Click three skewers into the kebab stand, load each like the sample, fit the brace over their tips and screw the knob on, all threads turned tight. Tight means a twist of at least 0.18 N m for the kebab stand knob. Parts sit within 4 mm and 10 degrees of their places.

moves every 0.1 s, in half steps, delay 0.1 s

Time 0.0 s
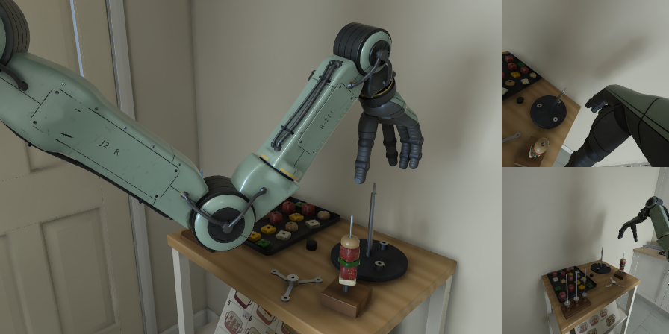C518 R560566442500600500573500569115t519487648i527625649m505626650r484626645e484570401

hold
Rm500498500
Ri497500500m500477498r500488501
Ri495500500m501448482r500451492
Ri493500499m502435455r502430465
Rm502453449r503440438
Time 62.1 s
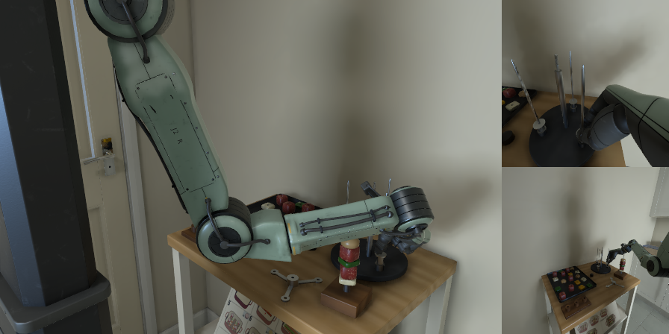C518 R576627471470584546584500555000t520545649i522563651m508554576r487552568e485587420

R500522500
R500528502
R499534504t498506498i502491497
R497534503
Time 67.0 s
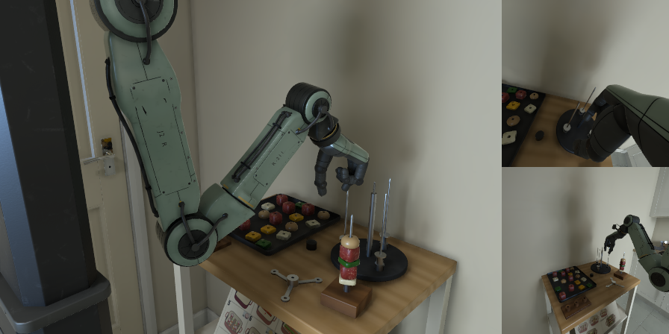C518 R544591483492598518592500539027t519524648i519588650m508552589r487548579e465591425

R452516570489502495500
R451518572489502495500
R451520574489502495500
R448520576489502495500
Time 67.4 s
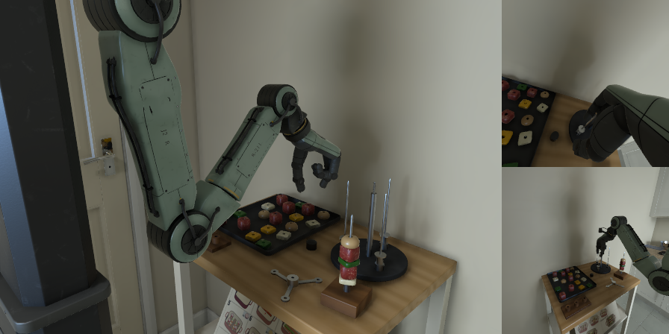C518 R533595498497600509593500537027t519524648i519588650m508552589r487548579e462591429

R448520578488502497500
R447522582488502497500
R454522571489500495500
R464516555491500496500
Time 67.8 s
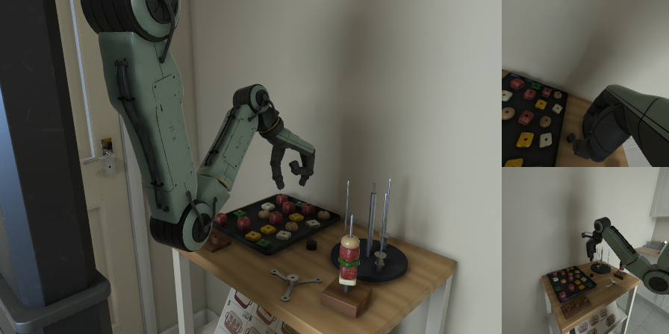C518 R522600515500600499594500535027t519524648i519588650m508552589r487548579e462590438

R477508534
hold
R500500500
hold
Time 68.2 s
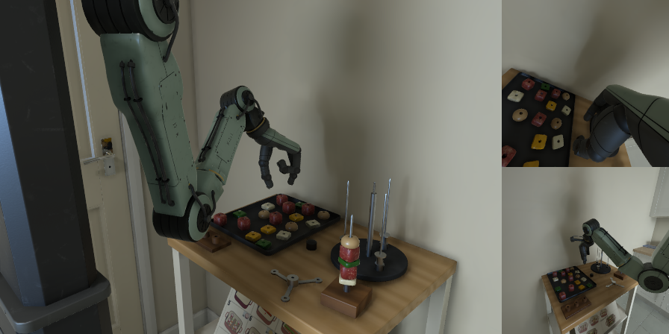C518 R518601521502600496594500535027t519524648i519588650m508552589r487548579e462589441

hold
hold
R518514511503500503500
R540530522505498503500
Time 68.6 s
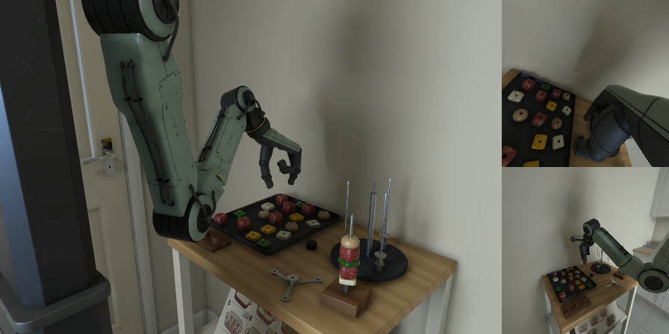C518 R518602522501600497594500535027t519524648i519588650m508552589r487548579e463589441

R560544531509496504500
R570554540513496505500
R572560542516496504500
R570560542516496504500
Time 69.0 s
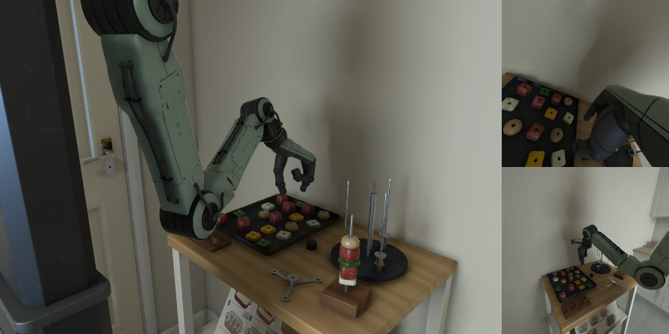C518 R532612530497600504593501538027t519524648i519588650m508552589r487548579e468588444

R565564537514496503500
R556564530514496503500
R535560517510498500500
R513548505506500499500
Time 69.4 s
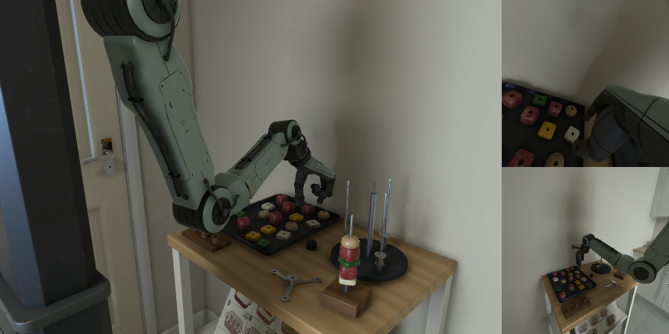C518 R544627538493599512591502541027t519524648i519588650m508552589r487548579e473587446

R502526500
hold
R500500500
hold
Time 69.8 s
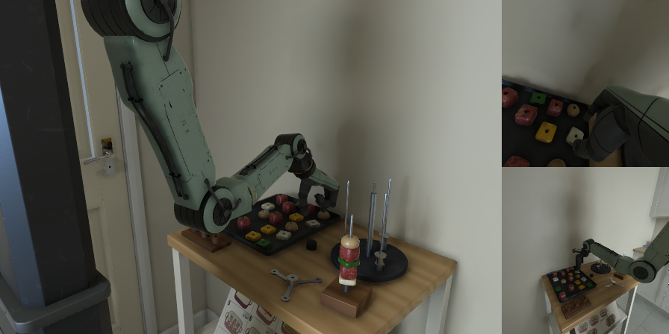C518 R545631538493599514591501541027t519524648i519588650m508552589r487548579e473587445

hold
hold
hold
R498520500500496500500
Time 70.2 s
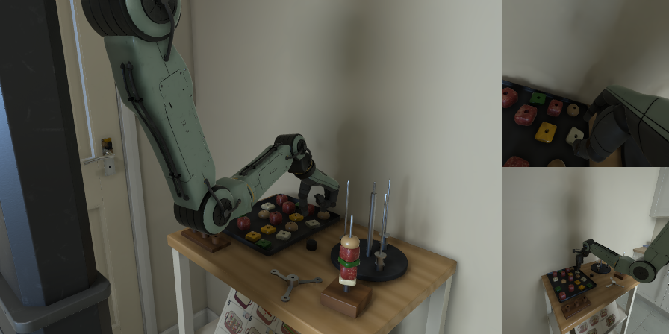C518 R545631538493599514591501541027t519524648i519588650m508552589r487548579e473587445

R500542500500494498500
R500548500500496498500
R500542500
R498526500
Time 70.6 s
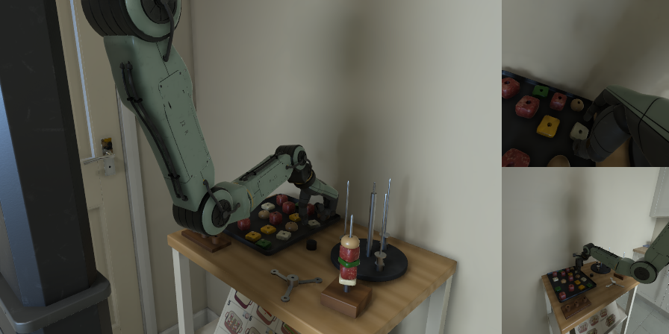C518 R545641538493599514590500544027t519524648i519588650m508552589r487548579e472587444

hold
hold
hold
Rt500501500
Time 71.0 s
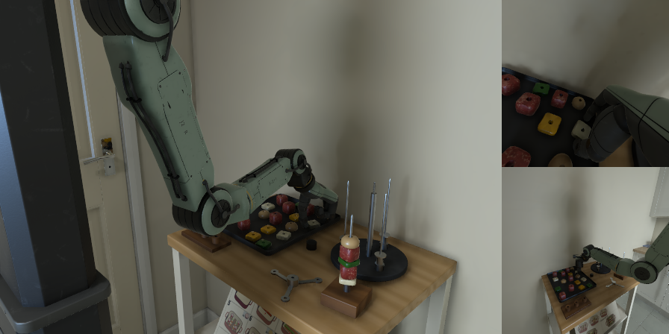C518 R545641538493599514590500544027t519525648i519588650m508552589r487548579e472587444

Rt500504500i500496500
hold
hold
Rt500504500i500496500
hold
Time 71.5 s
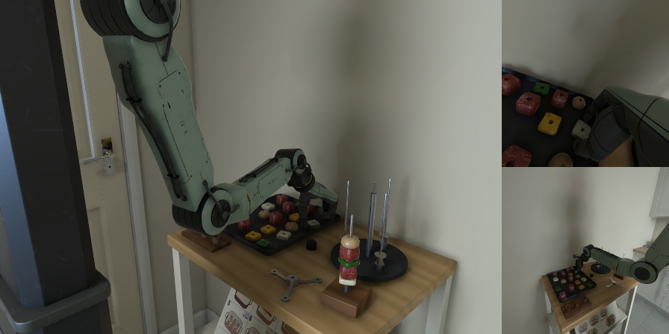C518 R545641538493599514590500544024t519526648i520584650m508552589r487548579e472587444

Rt500504500i500496500
Rt500505500i500496500
Ri500496500
Rt500505500i500496500
Rt500503499i500498499
